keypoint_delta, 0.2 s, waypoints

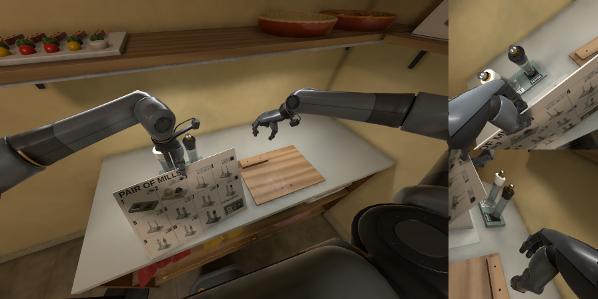R 177 449 508, 0 100 1, -87 0 49, 50, tips 17 14 124, 27 80 125, 6 80 124, -13 40 67. L -146 430 304, 22 87 -45, 39 -50 -78, 2, tips 16 -34 124, 24 -52 125, 6 -53 125, -13 -52 122. Base. Head -16 47. Camera 684, 0 73 68, 100 0 0

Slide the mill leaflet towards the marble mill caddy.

R500500500504499497497499501t500501500i500500500m500500500r500500499 L487468501505501504500504511t500502500i500499500m500498500r500497500 B500500500
